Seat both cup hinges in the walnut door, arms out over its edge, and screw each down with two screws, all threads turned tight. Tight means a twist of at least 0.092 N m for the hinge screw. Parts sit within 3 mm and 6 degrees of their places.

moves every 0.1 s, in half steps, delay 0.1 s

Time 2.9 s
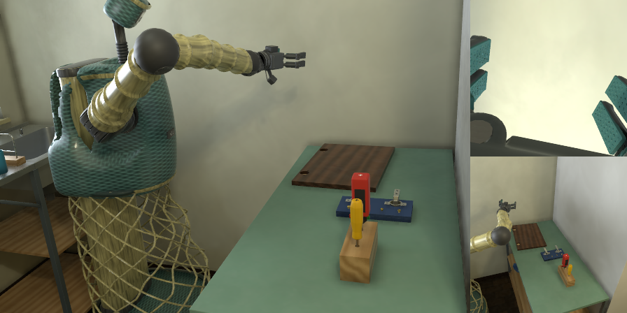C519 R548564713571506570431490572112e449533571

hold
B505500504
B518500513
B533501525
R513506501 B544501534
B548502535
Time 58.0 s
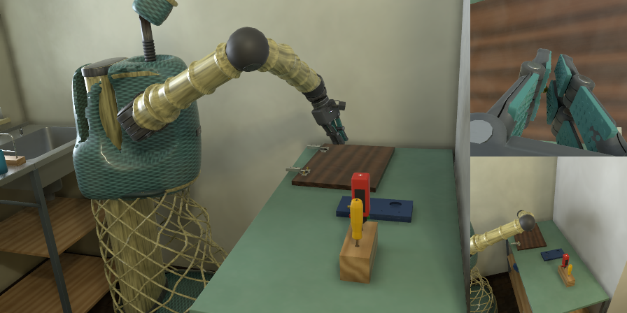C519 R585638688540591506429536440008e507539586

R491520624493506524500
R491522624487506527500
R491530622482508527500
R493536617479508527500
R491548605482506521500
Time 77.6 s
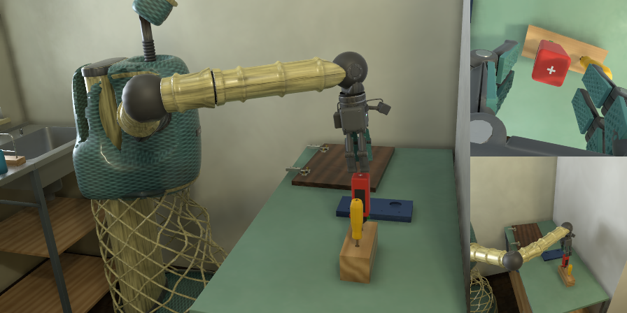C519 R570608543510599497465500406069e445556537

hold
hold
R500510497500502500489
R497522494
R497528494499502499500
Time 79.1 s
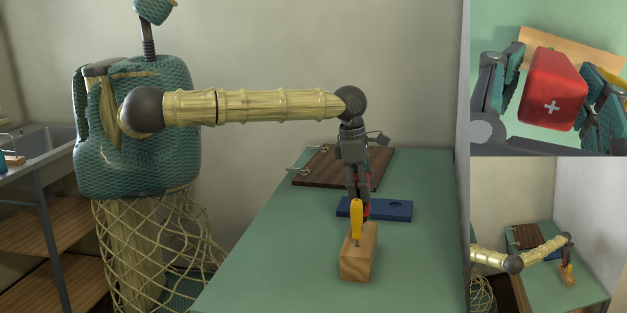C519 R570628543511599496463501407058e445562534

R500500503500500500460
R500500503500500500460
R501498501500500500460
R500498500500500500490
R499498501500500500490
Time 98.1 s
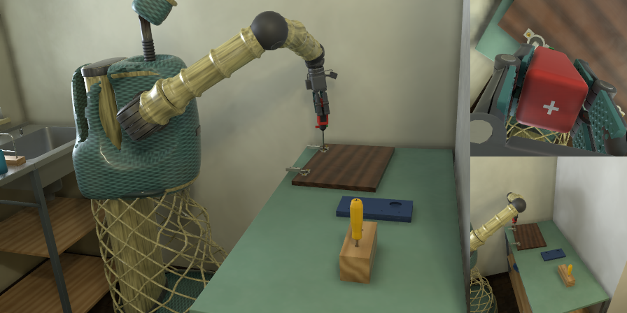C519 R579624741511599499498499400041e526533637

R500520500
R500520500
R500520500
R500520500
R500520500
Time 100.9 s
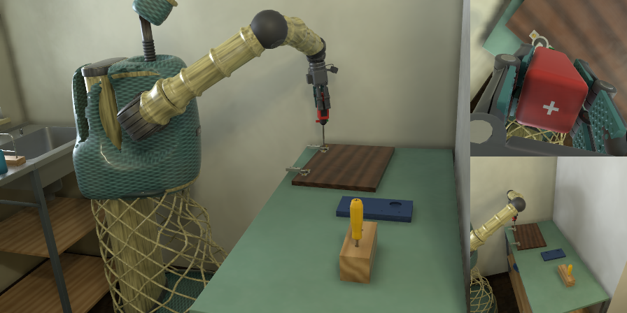C519 R582617746510600500502500400041e526532643

R514512531500502500500
R506510511
hold
hold
hold
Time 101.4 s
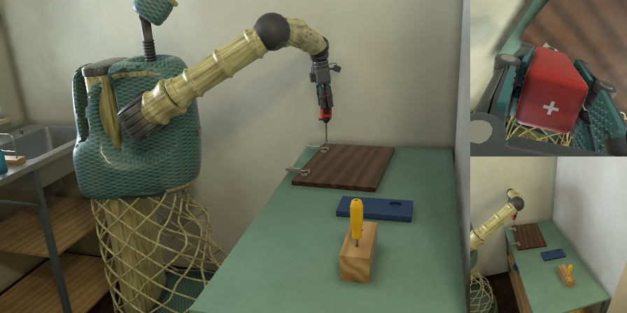C519 R585619752510600500500500400041e527534647

R499504501
R499510501
R497512500
R499510499
R499510499
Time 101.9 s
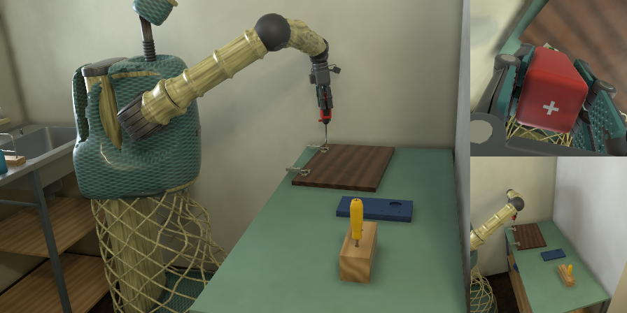C519 R584621752510600500500500400041e528535647

R500510500
R500510500
R500510500
R500514500
R500518500e501502504
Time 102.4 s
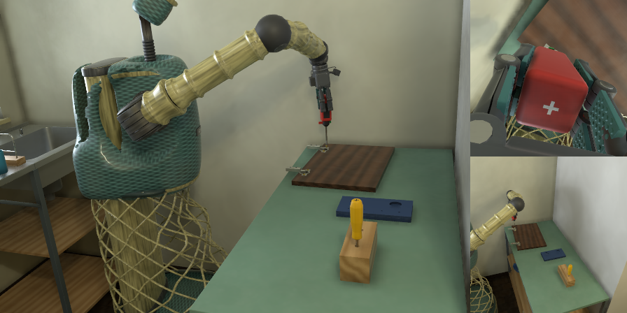C519 R584623752511599500500500400041e528536647

hold
R499520501
hold
R500520500
hold
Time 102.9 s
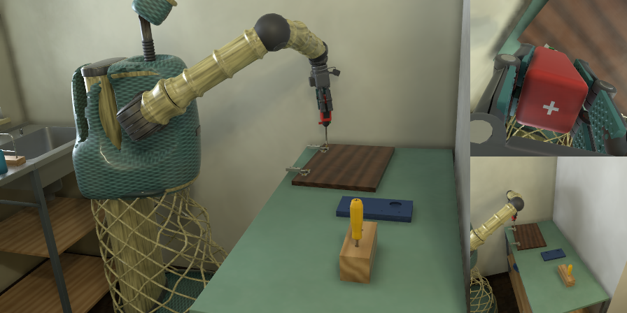C519 R584623752511599500500500400041e528535648

R500520500
R500520500
R500520500
R500520500
R500520500
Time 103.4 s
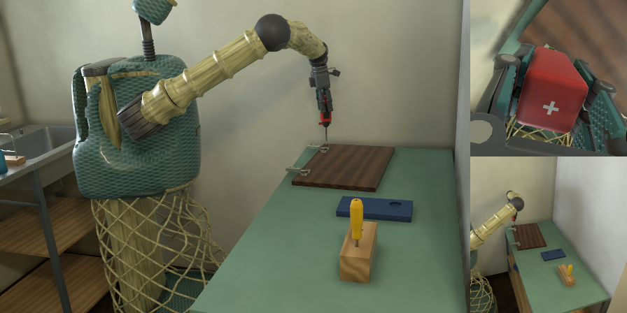C519 R584624752511599500500500400041e528536648

R500520500
hold
R500520500
hold
R500520500
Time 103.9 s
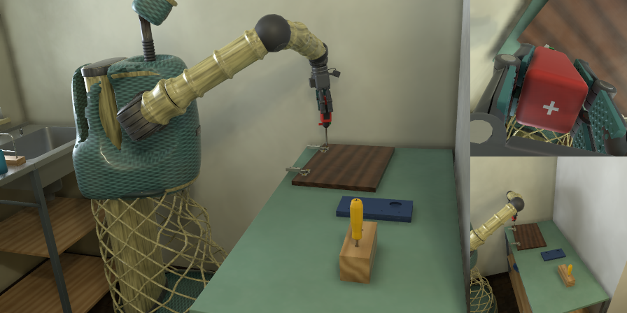C519 R584624752511599500500500400041e528536648

hold
R500520500
hold
hold
hold
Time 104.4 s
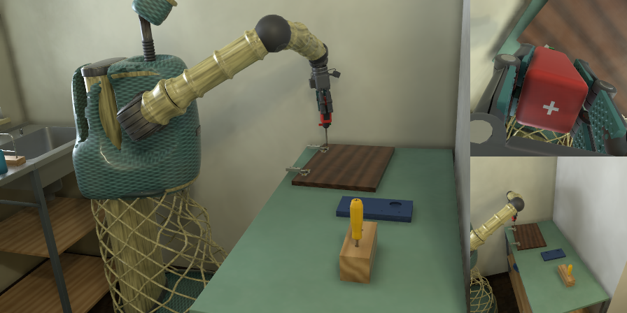C519 R584625752511599500501500400042e529536648

R500516500
hold
hold
hold
hold
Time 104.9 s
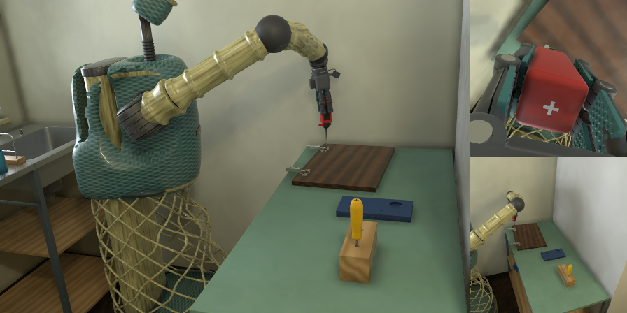C519 R584625752511599500503500400041e529537647

R500512500
R500508500
R500504500
R500502500
R500500500500498500500
R500498500500494500500
R500488500500494500500
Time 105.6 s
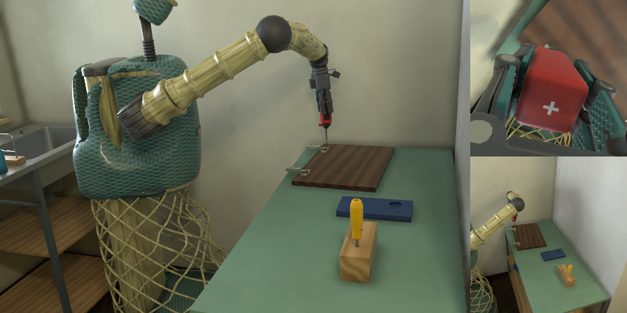C519 R584625752511599500504500400041e529537647

R499476499
R499458490500500500500
R499444476501502499500
R497434446504504496500
R495430418504504493500e459456416
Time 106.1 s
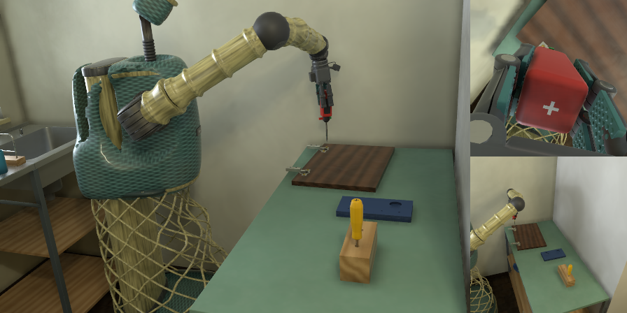C519 R584614746512599502504501400041e525532640

R493436397506504489500e451456397
R493446388507506487500e447464387
R493458383506506486500e442472382
R493466383506506486500e438480387
R492470381504508484500
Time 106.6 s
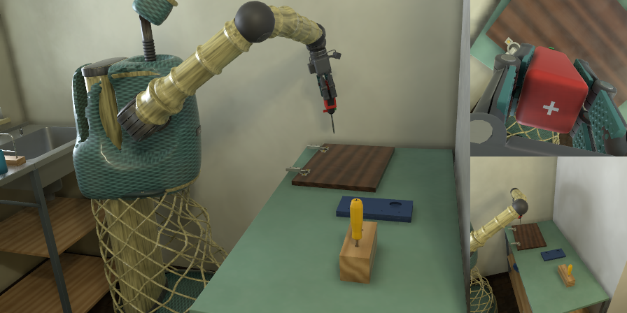C519 R583601717525597507500507400041e510523610

R492474378503508486500
R492476378500508489500
R492480378499508490500
R492482378497510494500
R492484378496510499500
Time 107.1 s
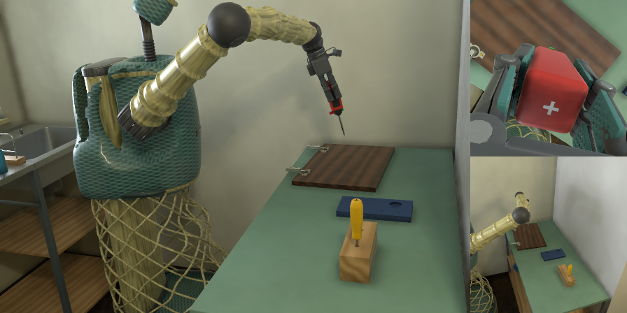C519 R580595684535593506493509401041e492523583

R493486377494510500500
R493488377494510500500
R492490376494510500500
R492492376494510500500
R493494377494510500500
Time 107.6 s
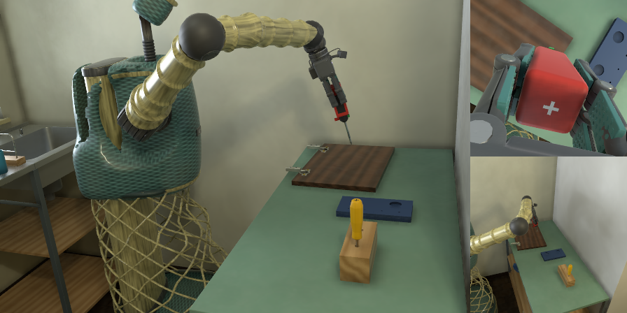C519 R578593650536593499484505401041e475528564

R493496377494510500500
R492496376494510503500
R490496377494510503500
R492498376494510503500
R493500377496510504500
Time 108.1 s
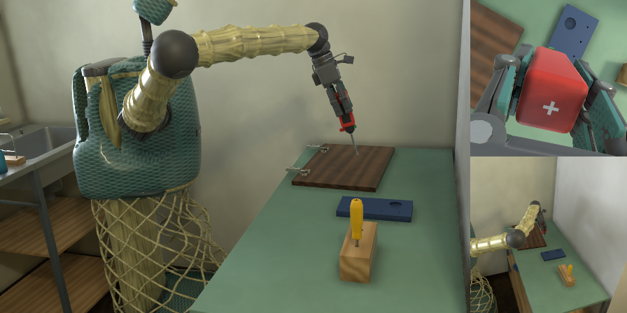C519 R576593617534594493476501403041e460536551

R492502376499510510500
R492504376500508514500
R493506377501508516500
R492510378501508516500
R492512378503508517500
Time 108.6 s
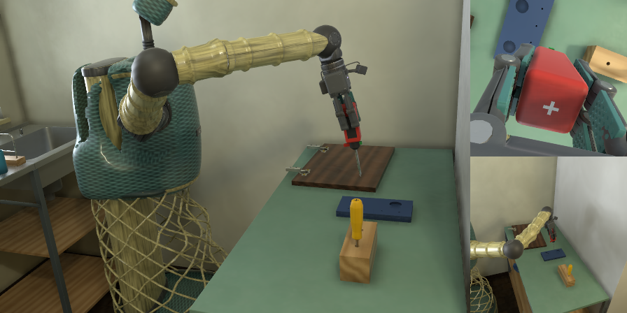C519 R574595584522597492468499405041e450544543

R492514378504506516500
R492520381504506513500
R492524381504506510500
R492532392503504508500
R493538408503504506500
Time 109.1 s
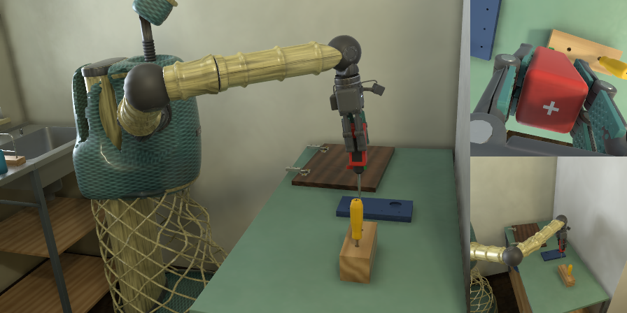C519 R572601554512599496464501407041e447550539

R496538439500502503500
R499532467
R500518492
R501502501
hold
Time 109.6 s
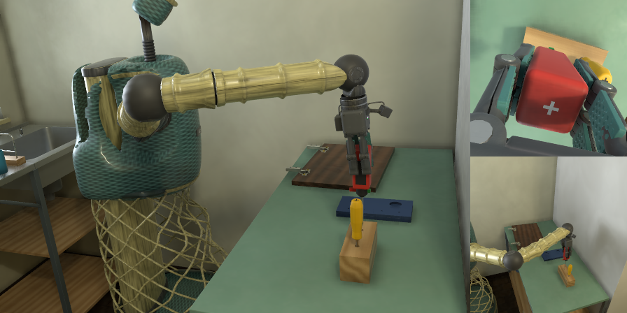C519 R571610542510599497463500407041e445555537

hold
hold
hold
hold
R499494504
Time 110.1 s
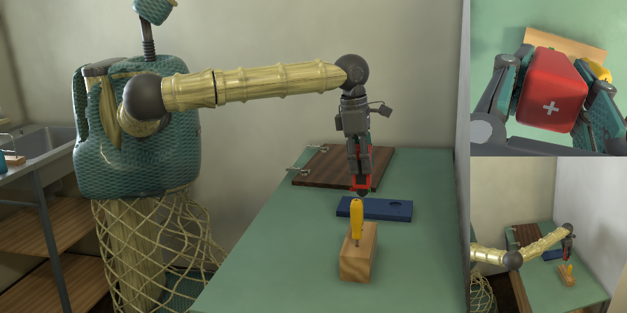C519 R571610542510599496463500407041e446555537

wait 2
R500496503
hold
R499498504
R497502503
R496506501
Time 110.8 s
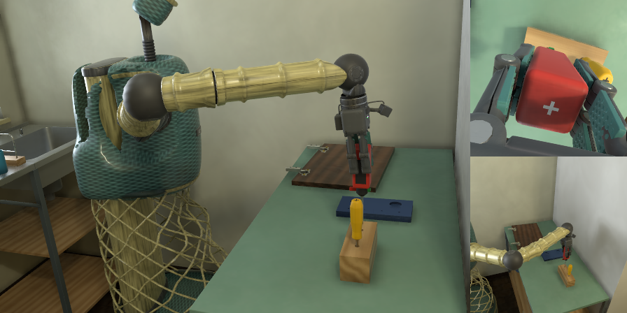C519 R571610543510599496463500407041e446555537

R496506501
R497508503
R499510501
R500516503
R500524503
